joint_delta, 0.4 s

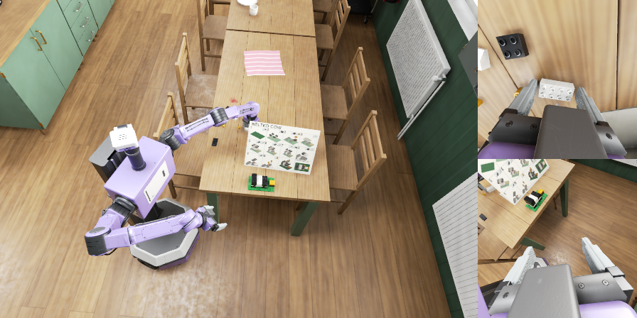R joints 158 37 42 106 -11 -53 -12, 505 -70 1091, 31 57 -76, 88 -48 0, 94. L joints 119 38 -49 63 53 -68 26, 366 721 771, 0 0 -100, 99 -15 0, 78. Torso joints 635. Base. Camera 772 -557 2431, -19 51 -84, 91 40 4

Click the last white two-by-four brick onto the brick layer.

L495502504498501503504460 B500500500
